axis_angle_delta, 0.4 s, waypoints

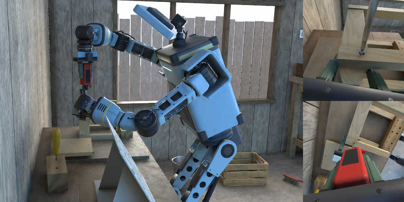R 559 -21 1140, 0 0 -100, -86 -51 0, 42. L 568 -28 936, -3 -87 -50, -98 12 -14, 53. Base. Camera 626 1808 1405, -21 -96 -21, -98 21 2

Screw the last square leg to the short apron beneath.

right position: 0.1 0.0 -1.5; rotation: -0.33 0.60 -0.73 1.0; gripper: 3.0
left position: 0.1 0.0 0.0; rotation: -0.14 -0.98 -0.12 1.2; gripper: 4.8
base: 0.0 0.0 0.0
